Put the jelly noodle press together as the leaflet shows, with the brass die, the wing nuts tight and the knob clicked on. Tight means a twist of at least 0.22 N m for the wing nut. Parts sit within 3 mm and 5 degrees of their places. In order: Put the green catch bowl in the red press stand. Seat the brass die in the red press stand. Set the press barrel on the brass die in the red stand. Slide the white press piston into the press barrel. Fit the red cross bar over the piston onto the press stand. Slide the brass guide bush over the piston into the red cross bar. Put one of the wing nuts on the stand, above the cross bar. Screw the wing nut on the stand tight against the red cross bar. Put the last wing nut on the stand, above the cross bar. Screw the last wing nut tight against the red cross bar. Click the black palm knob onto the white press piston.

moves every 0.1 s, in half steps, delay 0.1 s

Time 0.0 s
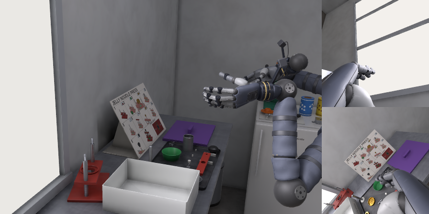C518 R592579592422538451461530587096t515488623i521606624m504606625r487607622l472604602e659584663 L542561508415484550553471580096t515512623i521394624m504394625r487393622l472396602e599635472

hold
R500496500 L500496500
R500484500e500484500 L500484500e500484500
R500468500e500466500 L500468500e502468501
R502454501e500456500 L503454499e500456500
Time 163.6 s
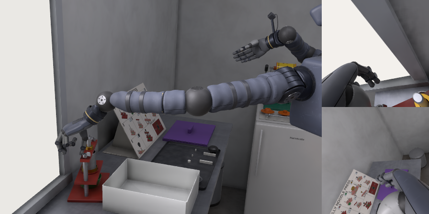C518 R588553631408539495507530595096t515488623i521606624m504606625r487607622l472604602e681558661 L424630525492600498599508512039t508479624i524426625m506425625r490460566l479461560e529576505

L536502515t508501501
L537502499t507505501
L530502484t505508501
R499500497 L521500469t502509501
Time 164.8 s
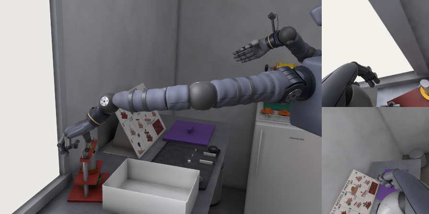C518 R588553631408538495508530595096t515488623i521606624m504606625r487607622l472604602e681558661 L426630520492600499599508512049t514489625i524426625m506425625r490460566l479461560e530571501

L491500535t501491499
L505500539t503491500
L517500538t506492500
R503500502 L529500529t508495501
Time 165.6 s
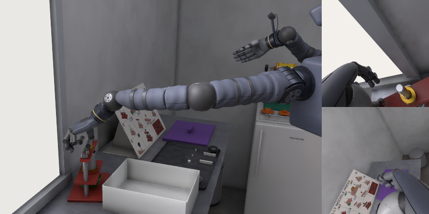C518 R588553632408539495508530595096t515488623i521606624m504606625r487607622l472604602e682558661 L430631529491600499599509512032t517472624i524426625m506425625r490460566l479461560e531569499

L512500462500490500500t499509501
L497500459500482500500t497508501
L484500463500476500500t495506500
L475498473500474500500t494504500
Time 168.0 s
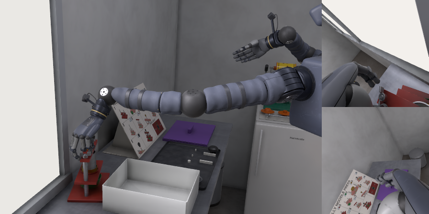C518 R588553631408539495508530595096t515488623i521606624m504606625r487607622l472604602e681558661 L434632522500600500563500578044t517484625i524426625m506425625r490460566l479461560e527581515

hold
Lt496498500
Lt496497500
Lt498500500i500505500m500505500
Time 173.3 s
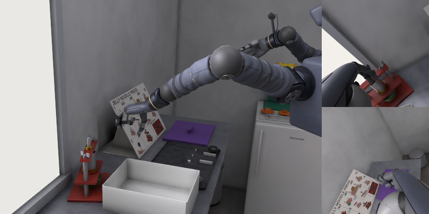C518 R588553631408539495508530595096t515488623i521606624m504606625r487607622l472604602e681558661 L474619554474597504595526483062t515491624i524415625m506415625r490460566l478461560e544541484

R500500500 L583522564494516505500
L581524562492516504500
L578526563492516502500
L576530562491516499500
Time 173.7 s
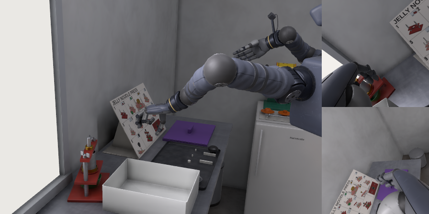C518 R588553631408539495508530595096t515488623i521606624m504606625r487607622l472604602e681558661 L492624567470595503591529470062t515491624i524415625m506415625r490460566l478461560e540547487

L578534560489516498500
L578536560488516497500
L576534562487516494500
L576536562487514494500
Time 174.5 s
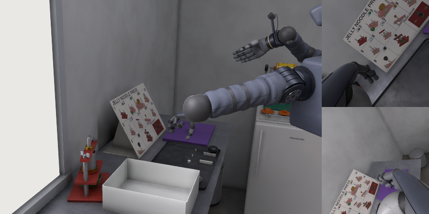C518 R588553631408539495508530595096t515488623i521606624m504606625r487607622l472604602e681558661 L526640594475596492582517446062t515491624i524415625m506415625r490460566l478461560e529582507

L576536562486516495500e509578586
L576536562486514495500
L578536560487514494500
L578536560489514495500
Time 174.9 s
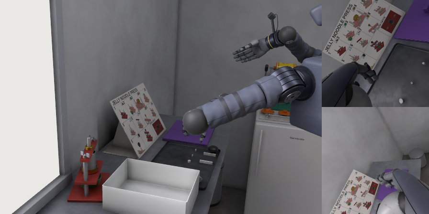C518 R588553631408539495508530595096t515488623i521606624m504606625r487607622l472604602e681558661 L543647607478596484576507436062t515491624i524415625m506415625r490460566l478461560e532600526

L578536560489514498500
L576536559491512499500
L574536558494510498500e539538578
L569534552498508499500e539530568
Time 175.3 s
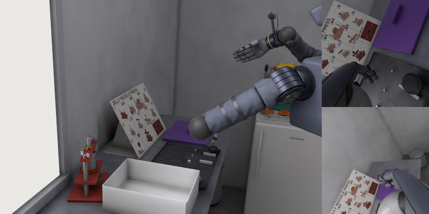C518 R588553631408539495508530595096t515488623i521606624m504606625r487607622l472604602e681558661 L560655620478595479569501428062t515491624i524415625m506415625r490460566l478461560e539613544

L549524538500506500500
L529514522
L513506509
L504502501500500500500
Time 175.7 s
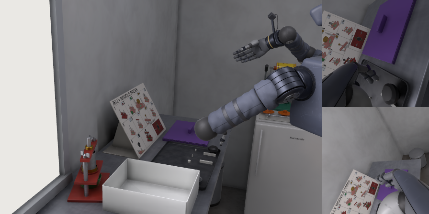C518 R588553632408538495508530595096t515488623i521606624m504606625r487607622l472604602e681558661 L570660627477595479567500426062t515491624i524415625m506415625r490460566l478461560e546618555

hold
hold
L499514502
L499526502
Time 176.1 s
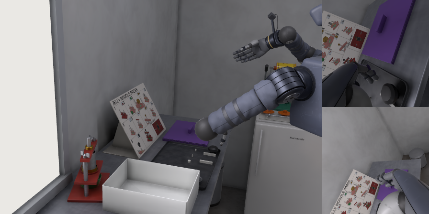C518 R588553631408539495508530595096t515488623i521606624m504606625r487607622l472604602e681558661 L570660627477595479567500426062t515491624i524415625m506415625r490460566l478461560e547618556

L498534499
L500534500
L500528500
L500518500
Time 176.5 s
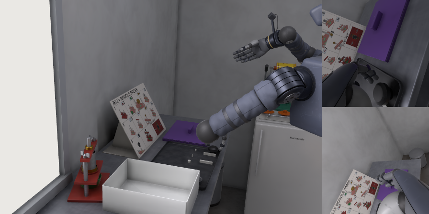C518 R588553631408539495508530595096t515488623i521606624m504606625r487607622l472604602e681558661 L570668627477595479567500426062t515491624i524415625m506415625r490460566l478461560e548620554

L500510500
hold
hold
Lt500495500i500504500m500504500
Lt500494500i500505500m500505500
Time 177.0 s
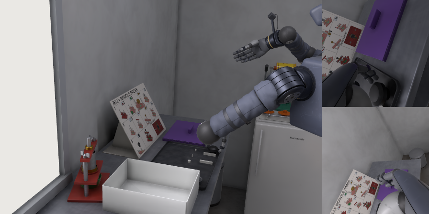C518 R588553631408539495508530595096t515488623i521606624m504606625r487607622l472604602e681558661 L570670627477595479567500426061t515491624i524415625m506415625r490460566l478461560e549621554

Li500505500m500505500
Lt500496500i500505500m500505500
Lt500496500i500505500m500505500
Lt500496500i500505500m500505500
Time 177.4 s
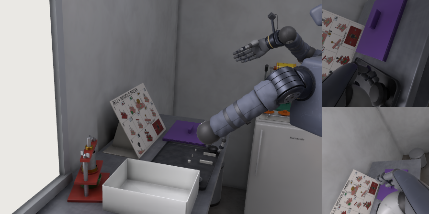C518 R588553631408539495508530595096t515488623i521606624m504606625r487607622l472604602e681558661 L570670627477595479567500426049t515485624i524422625m506422625r490460566l478461560e549621554

Lt500496500i500505500m500505500
Lt500501500i500505500m499500500
Lt500500499i500501500m500501500
Lt501481496i499508498m500509497r500500499l501499499
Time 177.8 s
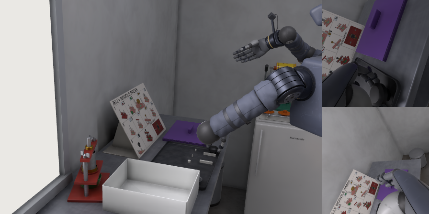C518 R588553631408539495508530595096t515488623i521606624m504606625r487607622l472604602e681558661 L570670627477595479567500426044t515485625i524426626m506424626r490460566l478461560e549621554

Lt504461488i498516496m500518494r500500497l501500497
Lt506451480i498524493m499524491
Li498524493m499524491r500500497l501500497
Lt505452479i497526492m499526490r500500497l501499497
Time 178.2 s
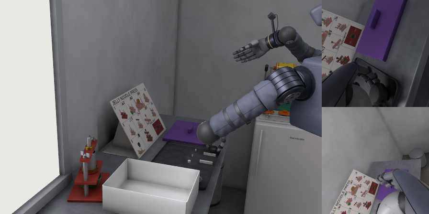C518 R588553631408539495508530595096t515488623i521606624m504606625r487607622l472604602e681558661 L570670627477595479567500426039t515481624i524427625m506426625r490460563l479461557e549621554

hold
Lr500500497l500500498
Lr500499497l500500498
L500494500
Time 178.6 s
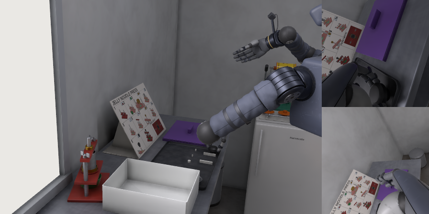C518 R588553631408539495508530595096t515488623i521606624m504606625r487607622l472604602e681558661 L570670627477595479567500426039t515481624i523427625m506426625r490460560l479460554e549621554

L498474499r500499498l500499498
L493450495e483480503
L472438481r500499498e469468486
L446440466e457462461
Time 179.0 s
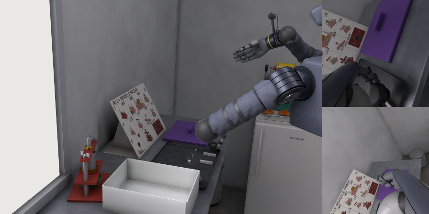C518 R588553631408538495508530595096t515488623i521606624m504606625r487607622l472604602e681558661 L569662627477595480567500426039t515481624i523427625m506426625r490459558l479459552e547619554

L428448453l500499499e451456437
L420454448501498498500r499499499e451450426
L415456447e456444422
L415456447e462438421
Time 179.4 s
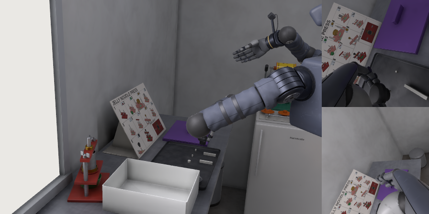C518 R588553631408539495507530595096t515488623i521606624m504606625r487607622l472604602e681558661 L552651616478595480568500426039t515481624i523427625m506426625r490458556l478458551e537610542

L417456448
L417454448500498500500
L418454446
L417456448
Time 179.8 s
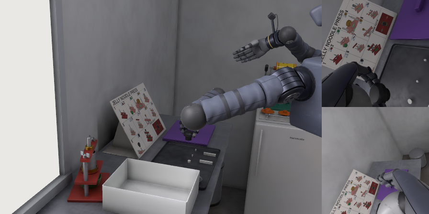C518 R588553631408538495507530595096t515488623i521606624m504606625r487607622l472604602e681558661 L534641605478595480568500427039t515481624i523427625m506426625r490458556l478458551e529595524

L417456448
L415456447500498500500
L417456448
L417456448
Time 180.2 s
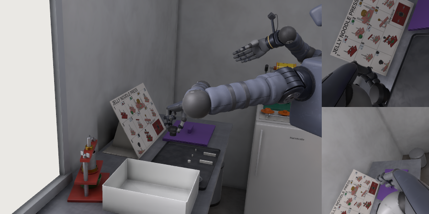C518 R588553631408538495507530595096t515488623i521606624m504606625r487607622l472604602e681558661 L515632593478595479569500427039t515481624i523427625m506426625r490458556l478458551e529579507

L417454448
L417456448500498500500
L415458447
L415460447
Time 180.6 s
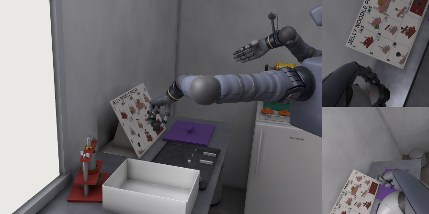C518 R588553631408538495507530595096t515488623i521606624m504606625r487607622l472604602e681558661 L497623582479596479569500428039t515481624i523427625m506426625r490458556l478458551e532564496

L413464446502498501500
L412470445
L410478444
L410484444
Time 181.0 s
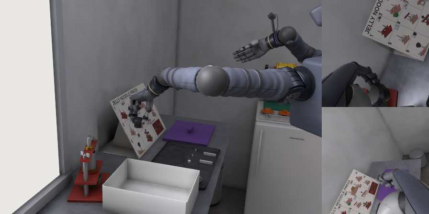C518 R588553631408538495508530595096t515488623i521606624m504606625r487607622l472604602e681558661 L477615570479596480570500428039t515481624i523427625m506426625r490458556l478458551e536556490

L410490444499498502500
L409494442
L409498442500498500500
L410500444
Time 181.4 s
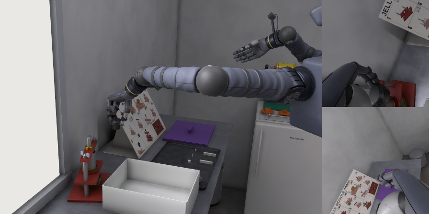C518 R588553631408539495508530595096t515488623i521606624m504606625r487607622l472604602e681558661 L457614558479596479571500429039t515481624i523427625m506426625r490458556l478458551e536556490

L412502445
L418502446
L439502458499498502500
L460502473
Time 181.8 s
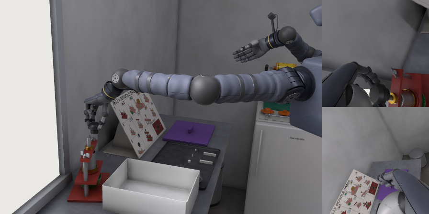C518 R588553631408539495508530595096t515488623i521606624m504606625r487607622l472604602e681558661 L438614546480596480571500430039t515481624i523427625m506426625r490458556l478458551e532564496

L482500488
hold
hold
hold
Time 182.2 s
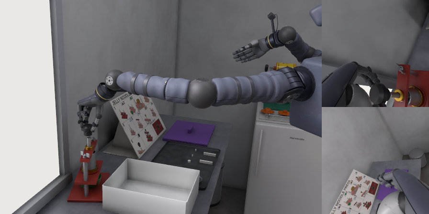C518 R588553631408539495508530595096t515488623i521606624m504606625r487607622l472604602e681558661 L435614544480596479571500430039t515481624i523427625m506426625r490458556l478458551e531568499

hold
L502502501
L504508501501500498500
L504510501
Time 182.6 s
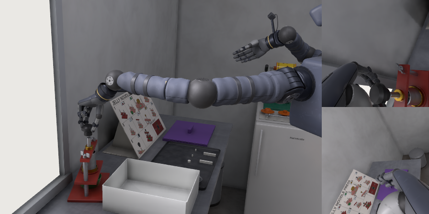C518 R588553631408539495508530595096t515488623i521606624m504606625r487607622l472604602e681558661 L435615544480596479571500430039t515481624i523427625m506426625r490458556l478458551e531567499

L503508499501500498500t504452479m499525490r500499500
L503510499
L503512499
L500510500
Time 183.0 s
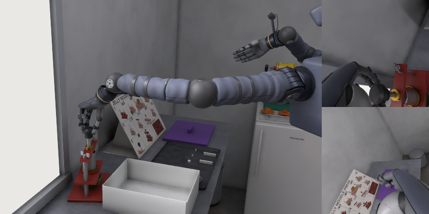C518 R588553631408539495508530595096t515488623i521606624m504606625r487607622l472604602e681558661 L435618544481596480571500430039t514481624i523427625m505426625r490457556l478458551e531567499

L500510500
L502510501
hold
hold
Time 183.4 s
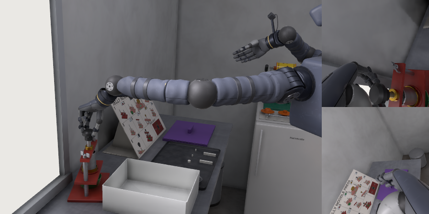C518 R588553631408539495508530595096t515488623i521606624m504606625r487607622l472604602e681558661 L435620544481596480571500430039t514481624i523427625m505426625r490457556l478458551e531568499

hold
L500508500
L500518500
L500524500
L501528498
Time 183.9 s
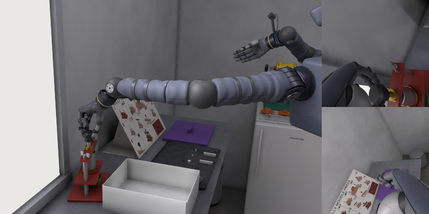C518 R588553631408538495508530595096t515488623i521606624m504606625r487607622l472604602e681558661 L435621544480596480571500430039t513481624i523427625m504426625r490457556l478458551e531568499

L498536499
L497542501
L497544501
hold
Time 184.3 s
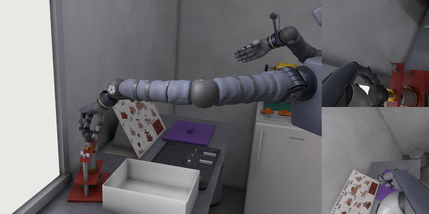C518 R590553631408538495507530595096t515488623i521606624m504606625r487607622l472604602e681558661 L436622544479596481572502430039t511480624i523428625m504426625r490457556l478458551e531568499

hold
L496526499
L496512499
L494504498
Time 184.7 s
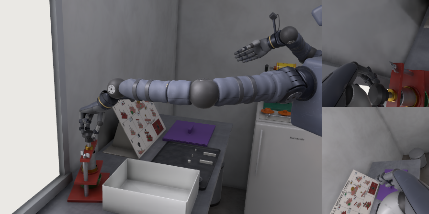C518 R589553631408538495507530595096t515488623i521606624m504606625r487607622l472604602e681558661 L436621544479596481572501430039t511480624i523428625m504425625r490457556l478458551e531568499

L497498498
L501496498
hold
hold
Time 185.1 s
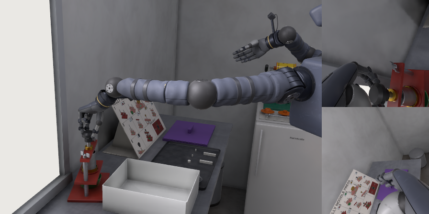C518 R588553631408539495508530595096t515488623i521606624m504606625r487607622l472604602e681558661 L435621544481596480571500430039t512481624i523428625m504426625r490457556l478458551e531568499

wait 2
Lt503473493i499513497m501513496
Lt499500500i500501500m500501500
Lt500501500i500499500m500499500
Lt500502500i500497500m499498500
Lt500502500i500496500m500497500
